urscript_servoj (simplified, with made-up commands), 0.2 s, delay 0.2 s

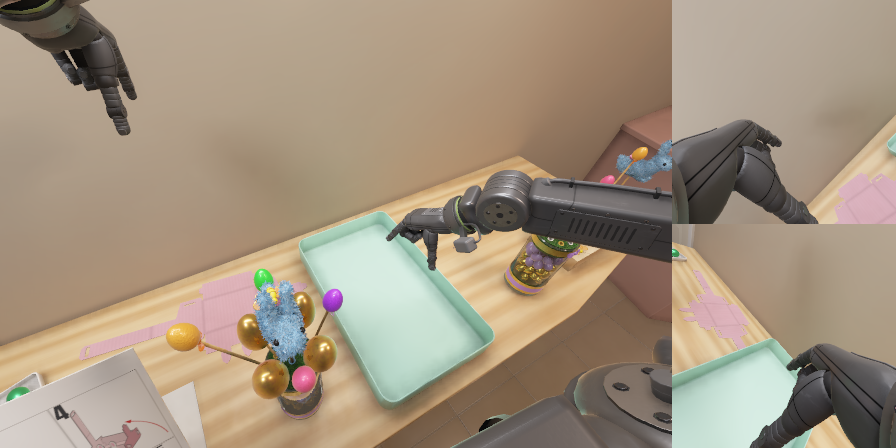R joints 48 91 -62 126 80 -38 14, 421 -297 216, -2 13 -99, 90 43 4, 61, tips 13 -11 103, 13 89 104, 5 37 63, -9 33 56, -18 32 50. L joints 142 25 -119 92 104 -67 61, 549 79 509, 0 0 -100, -100 0 0, 60, tips 13 11 103, 13 -88 104, 5 -37 63, -8 -34 56, -18 -33 50. Torso joints 758. Base. Head -21 46. Camera 129 -31 670, 65 -25 -72, -36 -93 0
right: servoj([0.8293, 1.5813, -1.0872, 2.2000, 1.3923, -0.6663, 0.2495])
right: rq_move(63)
right: set_thumb([0.013, -0.011, 0.103])
right: set_index([0.013, 0.089, 0.104])
right: set_middle([0.005, 0.037, 0.063])
right: set_ring([-0.009, 0.033, 0.056])
right: set_little([-0.018, 0.032, 0.050])
left: servoj([2.4747, 0.4325, -2.0826, 1.6003, 1.8123, -1.1745, 1.0584])
left: rq_move(64)
left: set_thumb([0.013, 0.011, 0.103])
left: set_index([0.013, -0.088, 0.104])
left: set_middle([0.005, -0.037, 0.063])
left: set_ring([-0.008, -0.034, 0.056])
left: set_little([-0.018, -0.033, 0.050])
set_torso([0.758])
set_base([0.000, 0.000, 0.0000])
set_head([-0.3666, 0.7964])

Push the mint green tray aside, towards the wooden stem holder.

right: servoj([1.1601, 1.2747, -1.5342, 2.1255, 1.2735, -0.6844, 0.0096])
right: rq_move(64)
right: set_thumb([0.013, -0.010, 0.103])
right: set_ring([-0.009, 0.034, 0.056])
right: set_little([-0.017, 0.032, 0.050])
left: servoj([2.4769, 0.4319, -2.0823, 1.6037, 1.8124, -1.1751, 1.0616])
left: set_thumb([0.013, 0.010, 0.103])
left: set_index([0.013, -0.089, 0.104])
left: set_ring([-0.009, -0.034, 0.056])
left: set_little([-0.017, -0.032, 0.050])
set_base([0.000, 0.000, -0.0002])
